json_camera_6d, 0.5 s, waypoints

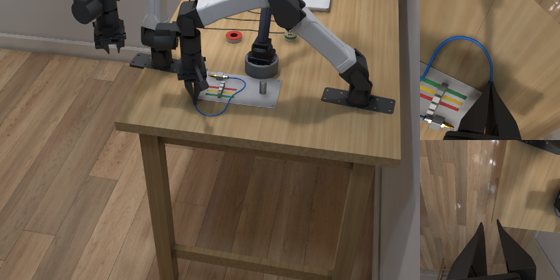R -262 -247 1573, 2 78 63, 99 -9 8, 24. L -43 -111 1631, 3 74 67, -99 11 -8, 2. Camera 1809, -3 -75 -66
{"right": {"position": [-0.262, -0.247, 1.573], "rotation": [-0.118, -0.622, 0.774, 0.993, -0.093, 0.077], "gripper": 0.024}, "left": {"position": [-0.043, -0.111, 1.631], "rotation": [0.129, 0.664, -0.737, -0.991, 0.106, -0.079], "gripper": 0.002}}

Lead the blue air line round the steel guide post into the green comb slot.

{"right": {"position": [-0.262, -0.247, 1.573], "rotation": [-0.120, -0.623, 0.773, 0.993, -0.093, 0.079], "gripper": 0.024}, "left": {"position": [-0.034, -0.126, 1.598], "rotation": [0.411, 0.603, -0.684, -0.911, 0.298, -0.284], "gripper": 0.000}}
